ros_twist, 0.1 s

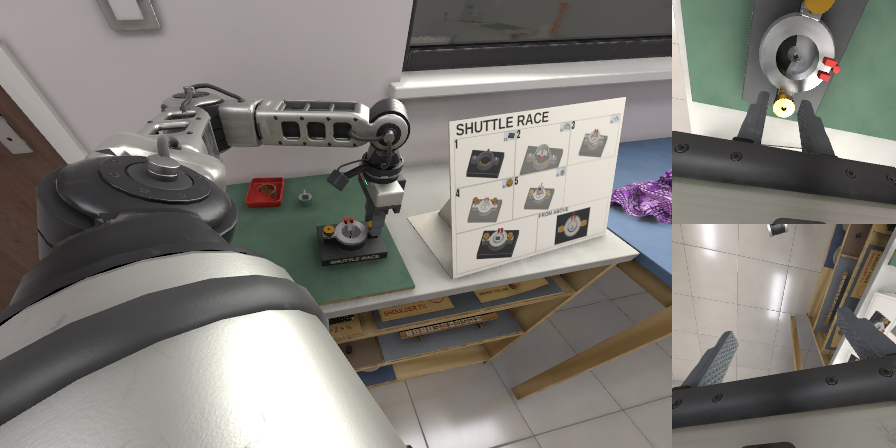R 318 -125 372, 0 0 -100, 0 100 0, 110. L 368 331 73, 0 0 -100, 40 92 0, 33. Base. Head 55 45. Camera 87 67 443, 41 58 -70, 82 -57 0

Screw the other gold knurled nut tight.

right_twist: {linear: {x: 0.000, y: 0.000, z: 0.000}, angular: {x: 0.00, y: 0.00, z: 0.00}}
right_gripper: {position: 0.110}
left_twist: {linear: {x: -0.006, y: 0.029, z: 0.100}, angular: {x: -0.03, y: -0.04, z: 0.35}}
left_gripper: {position: 0.036}
cmd_vel: {linear: {x: 0.000, y: 0.000}, angular: {z: 0.00}}
head: {pan: 0.00, tilt: 0.00}
